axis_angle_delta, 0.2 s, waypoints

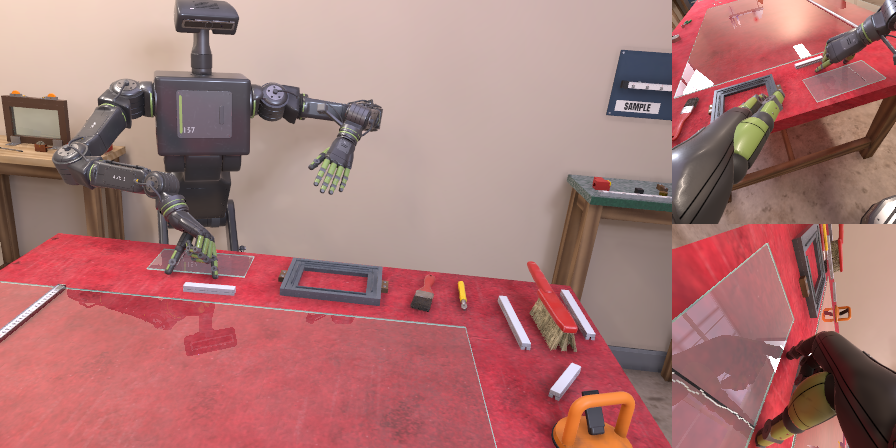R 645 -81 11, 54 -22 -81, 39 92 1, 66, tips 14 -8 124, 15 101 125, 6 44 74, -10 40 66, -22 39 60. L 420 277 148, -15 -40 -91, -94 34 1, 29, tips 55 -104 74, 27 -143 96, 4 -153 102, -18 -145 97, -40 -123 85. Base. Camera 1873 -162 593, -89 30 -35, 30 95 7

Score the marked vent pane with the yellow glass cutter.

right position: -0.6 0.3 -0.1; rotation: 0.95 0.24 0.20 0.1; gripper: 6.5; thumb: 0.1 0.0 0.1; index: 0.0 0.0 0.0; middle: 0.0 0.0 0.0; ring: 0.0 0.0 0.0; little: 0.0 0.0 0.0
left position: 0.0 0.0 0.0; gripper: 2.9; thumb: 0.0 0.0 0.0; middle: 0.0 0.0 0.0; ring: -0.1 0.0 -0.1
base: 0.0 0.0 0.0
